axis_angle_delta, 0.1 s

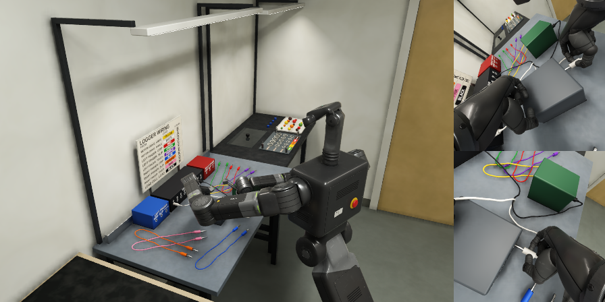R 469 84 850, 6 42 -91, 46 -82 -35, 0, tips 18 37 105, 19 59 107, 6 45 63, -10 43 56, -22 42 51. L 582 191 899, 1 0 -100, -46 89 -1, 12, tips 17 -27 104, 18 -65 105, 6 -43 72, -10 -41 64, -21 -40 58. Base. Camera -711 1078 1947, 70 -57 -43, -63 -78 -1

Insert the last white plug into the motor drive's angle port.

right position: 0.5 0.3 0.0; rotation: -1.00 0.01 0.03 0.5; thumb: 0.1 1.8 -1.1; index: 0.5 -2.2 -1.8; middle: 0.0 0.0 0.0; ring: 0.0 0.0 0.0; little: 0.0 0.0 0.0
left position: -0.2 0.0 -1.1; rotation: 0.39 0.86 -0.33 0.6; gripper: 1.5; thumb: 0.0 0.1 0.2; index: -0.1 -0.3 0.2; middle: 0.0 0.0 0.0; ring: 0.0 0.0 0.0; little: 0.0 0.0 0.0
base: 0.0 0.0 0.0
